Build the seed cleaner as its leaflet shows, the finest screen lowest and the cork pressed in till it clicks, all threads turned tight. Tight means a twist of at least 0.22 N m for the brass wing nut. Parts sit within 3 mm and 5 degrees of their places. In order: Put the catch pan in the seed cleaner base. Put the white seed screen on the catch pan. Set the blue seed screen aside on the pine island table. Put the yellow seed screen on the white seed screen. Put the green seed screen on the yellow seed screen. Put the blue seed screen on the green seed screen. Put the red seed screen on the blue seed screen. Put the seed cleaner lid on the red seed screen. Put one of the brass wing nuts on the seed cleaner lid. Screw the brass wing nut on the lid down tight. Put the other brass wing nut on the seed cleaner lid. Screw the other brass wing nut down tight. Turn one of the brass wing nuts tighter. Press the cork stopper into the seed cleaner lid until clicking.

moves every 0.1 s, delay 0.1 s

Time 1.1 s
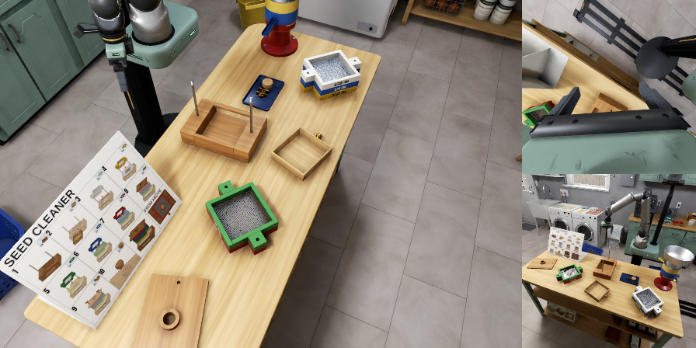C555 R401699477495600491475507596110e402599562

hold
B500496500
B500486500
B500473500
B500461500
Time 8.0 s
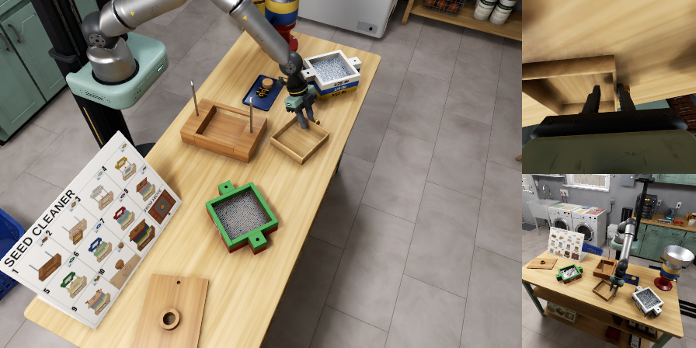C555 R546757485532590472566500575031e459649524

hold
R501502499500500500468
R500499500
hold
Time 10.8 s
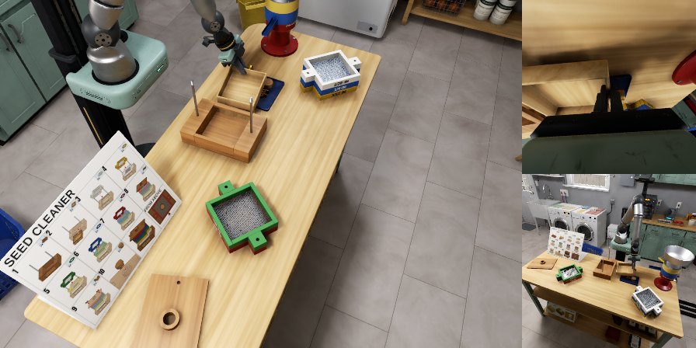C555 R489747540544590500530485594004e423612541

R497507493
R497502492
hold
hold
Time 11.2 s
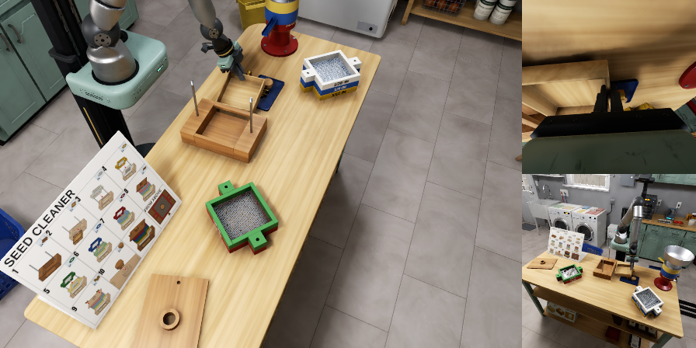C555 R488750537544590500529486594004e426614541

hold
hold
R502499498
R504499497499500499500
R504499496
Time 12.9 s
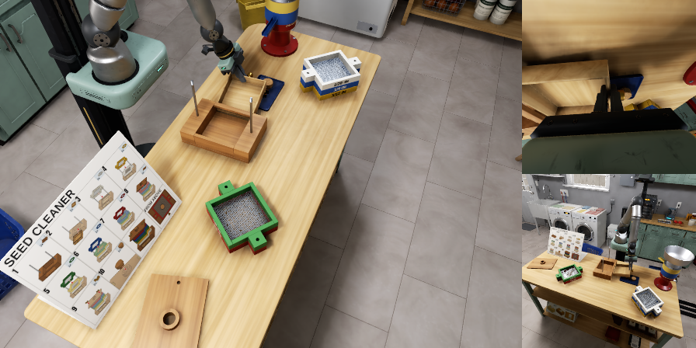C555 R488749534545589499529486595005e426614539

R497502496497500501500
R498503495496500501500
R499503495497501501500
R501502494497503501500
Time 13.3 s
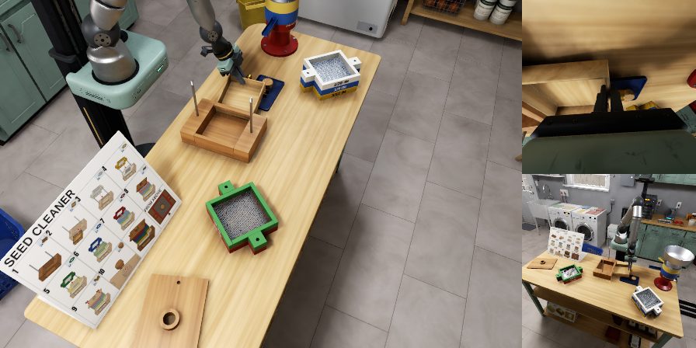C555 R488750532544590496529489595005e427614541

R501502494497503501500
R501502494
R501501493498502501500
R501501494498503501500
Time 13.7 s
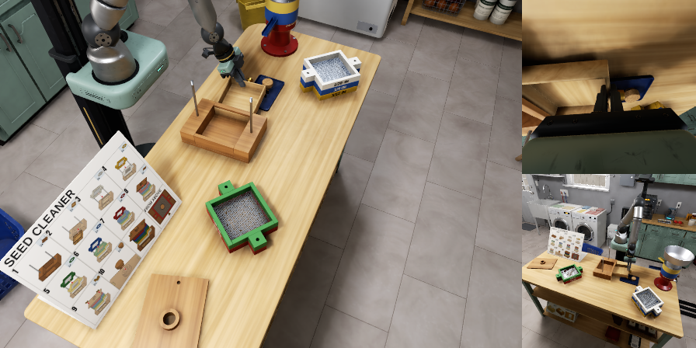C555 R488751529543590493532492594005e428615543

hold
hold
R500501498
R500502496497501501500
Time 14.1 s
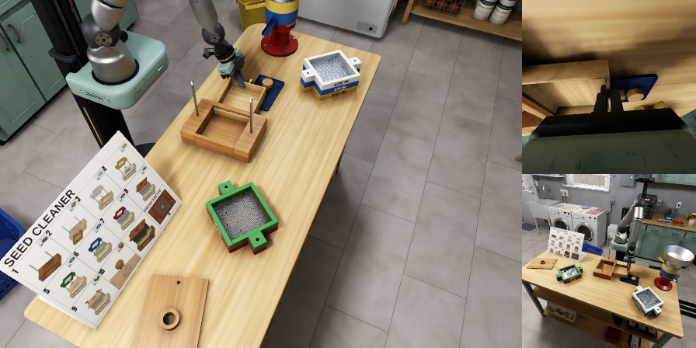C555 R489752528543590491535493594005e429616544

R500503495496501501500
R499504495496501501500
R499504493495501502500
R498504493495500502500
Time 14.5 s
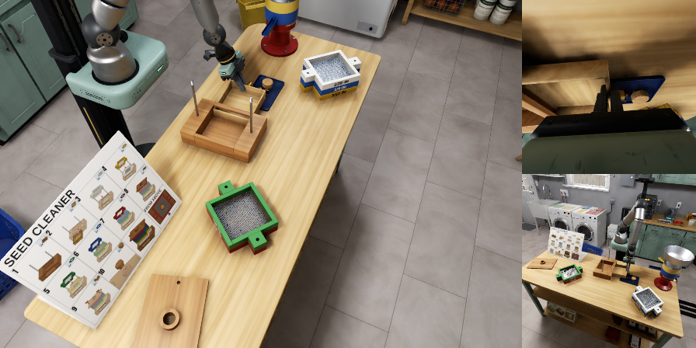C555 R489754526541590486536499593005e430619549

R495502487
R492501481498500500500
R490501474
R489500471
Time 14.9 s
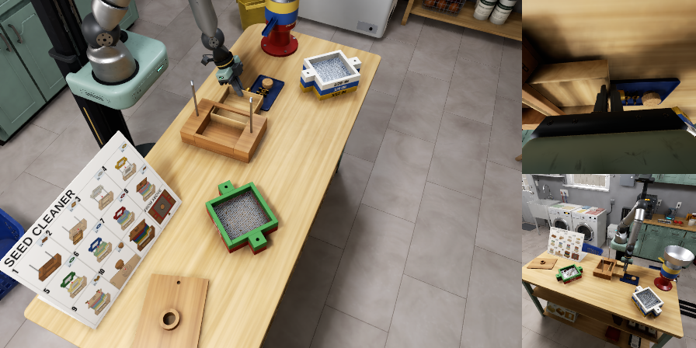C555 R486755519540590483536502593005e431619548

R488500470
R489500473
R492500480
R494500486
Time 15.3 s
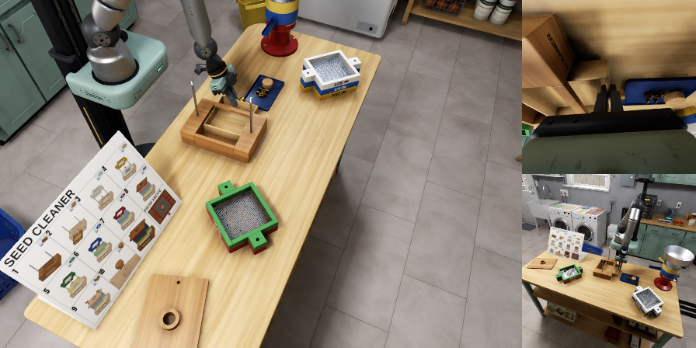C555 R481755507540590483536502593005e432618538

R497499493
hold
hold
hold
hold
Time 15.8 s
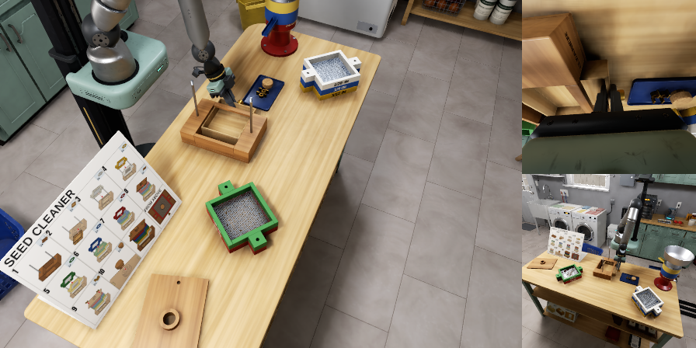C555 R480755504540590483536502593005e432617535

R500500500
R500500500500500500517
hold
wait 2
R500497500
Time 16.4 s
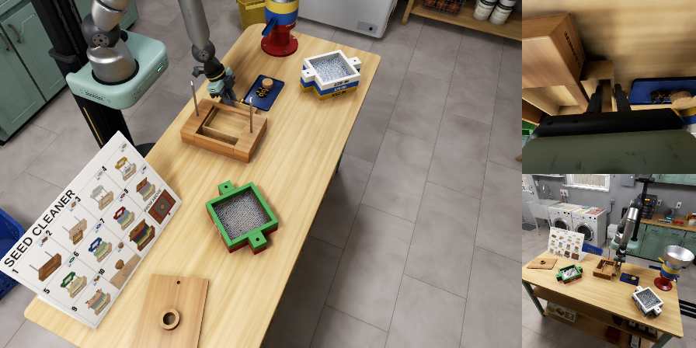C555 R480755504540590483536502593022e432617535

R500490500
R501483501
R502479503
R508482511
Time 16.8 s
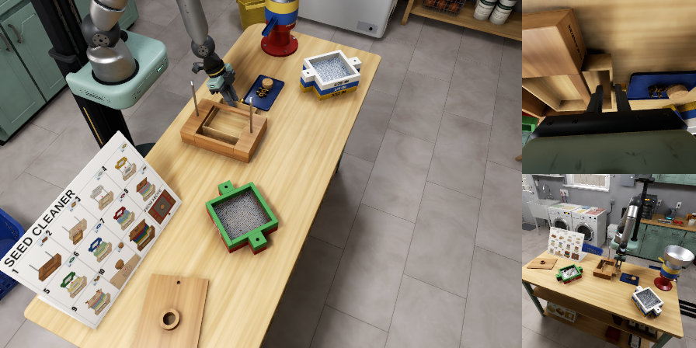C555 R481749505540590483536502593022e428614534

R516491521
R520501526
R518508524
R512514516
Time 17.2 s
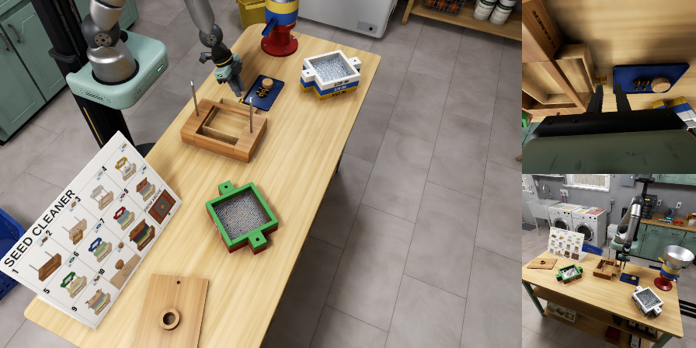C555 R488747515540590483536502593022e426614542

R506520508
R501519500
R497514493
R495507488
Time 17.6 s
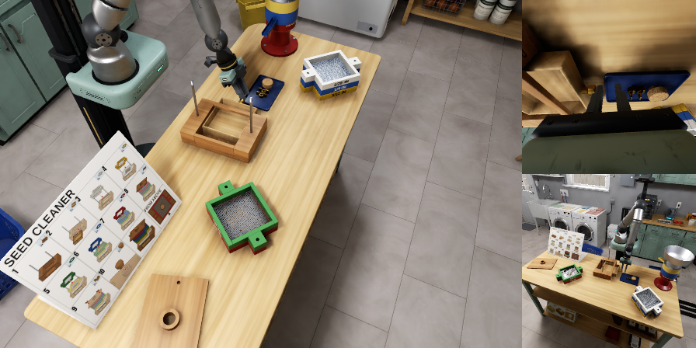C555 R490754516540590483536502593022e432619544

R494503485e503500489
R493501483e501499488
R493500483e501498487
R494500486e501498488
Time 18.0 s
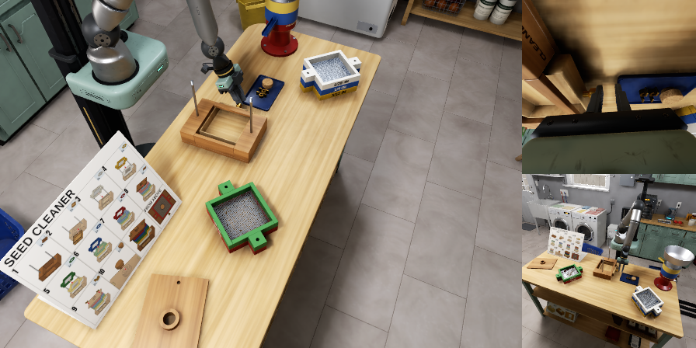C555 R487756510540590483536502593021e434620540

R496500490e500499492
R498500494e500500495
R499500497e500500498
hold
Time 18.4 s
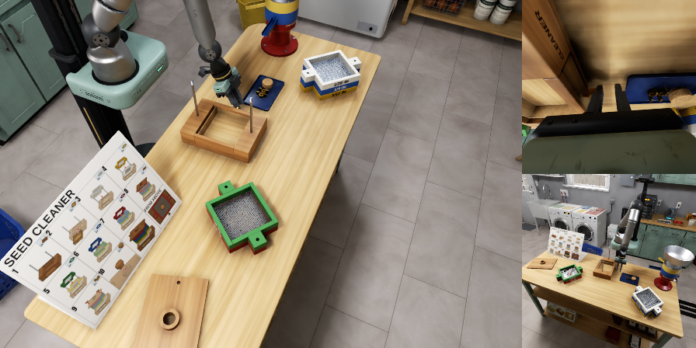C555 R485756506540590483536502593021e434619536

hold
R502494504
R504487509
R504476510
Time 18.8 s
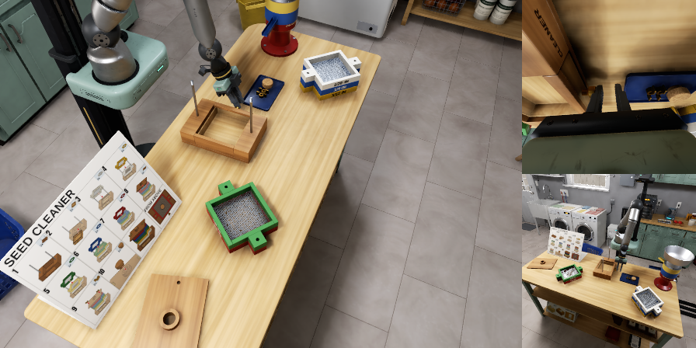C555 R486753508540590483536502593022e431617537

R506468509500499500500
R514471512500497500500
R524479518500494500500
R534488523500491499500
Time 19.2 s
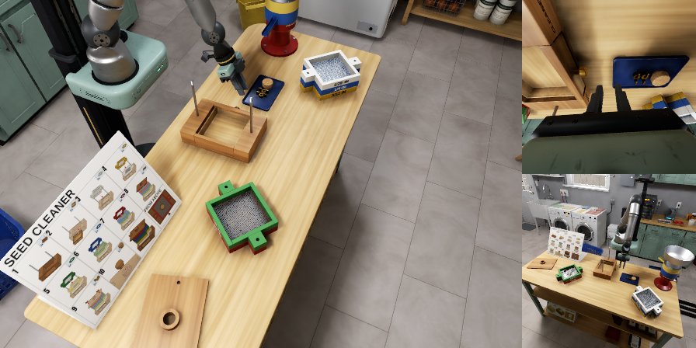C555 R492741514541590485531502595022e423611536

R540493526500489499518
R544496529500489499500
R544496529500489499500
R543496529500488499500
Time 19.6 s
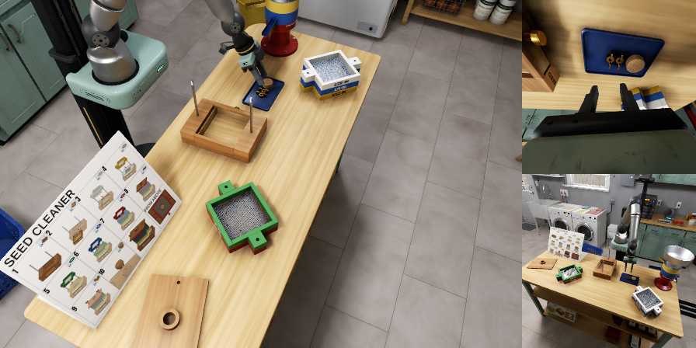C555 R511738526544589492515502599040e429615534

R543495529501488498500
R543495529501489498500
R543496529500489498500
R543496529500488498500
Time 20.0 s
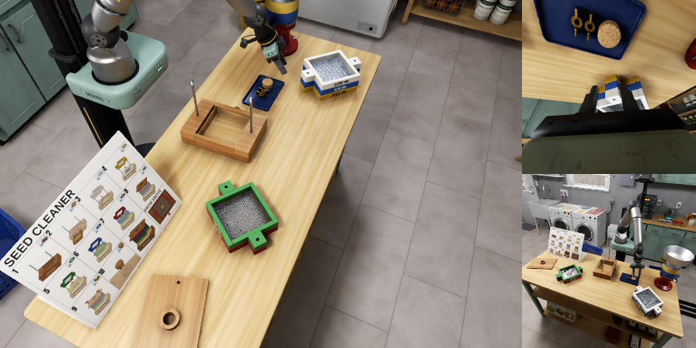C555 R530736539547588500497501600040e438622531

R542495529501488498500
R542495529501489498500e524525488
R543496530501489499500e525528490
R543496529501489499500
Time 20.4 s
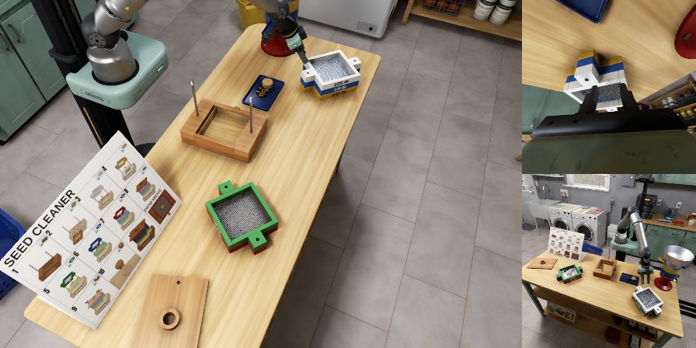C555 R547735551548588508482501598040e446630528

R542497529501489498500
R537499525501489498500
R531502521500491499500
R519508513500495499500
